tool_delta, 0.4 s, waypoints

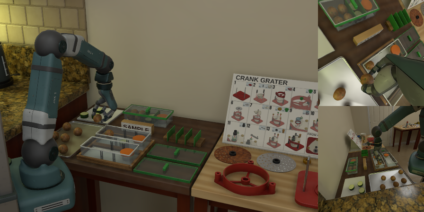R -259 688 1582, -61 79 6, 78 61 -15, 17, tips 16 24 125, 15 69 125, 7 44 65. Base. Camera 797, 0 38 93, 100 1 0

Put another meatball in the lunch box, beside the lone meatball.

R467541489497469451485t500505499i501494499m500500500
